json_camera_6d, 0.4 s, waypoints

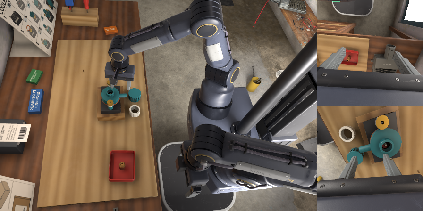R -161 -83 1054, -12 52 85, -99 -13 -5, 58. L 80 200 734, -12 52 84, 12 85 -51, 110. Base. Camera 1013, 12 -52 -84
{"right": {"position": [-0.161, -0.083, 1.054], "rotation": [-0.086, 0.846, -0.526, -0.989, -0.134, -0.055], "gripper": 0.058}, "left": {"position": [0.080, 0.200, 0.734], "rotation": [0.986, -0.037, 0.165, 0.118, 0.852, -0.510], "gripper": 0.110}, "base": [0.000, 0.000, 0.000]}

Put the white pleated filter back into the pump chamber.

{"right": {"position": [-0.118, -0.037, 1.062], "rotation": [0.738, 0.619, -0.268, -0.664, 0.595, -0.454], "gripper": 0.062}, "left": {"position": [0.080, 0.200, 0.734], "rotation": [0.986, -0.037, 0.165, 0.118, 0.851, -0.511], "gripper": 0.110}, "base": [0.000, 0.000, 0.000]}
